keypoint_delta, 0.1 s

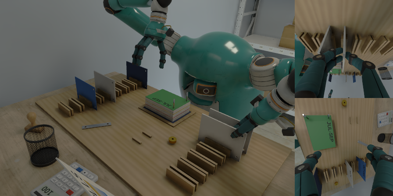R 16 295 816, -16 94 -30, -70 -32 -63, 116, tips 0 -67 145, 12 66 147, -12 66 147. L 271 404 543, -35 87 35, -71 0 -70, 2, tips 0 10 147, 12 -9 147, -12 -9 148. Base. Camera 512, 1 48 88, 100 -2 0

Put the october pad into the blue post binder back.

R537506488469507479476464483i500500500m500500501 L500500500503501503497501497t500489494i500508496m500509495 B500500500
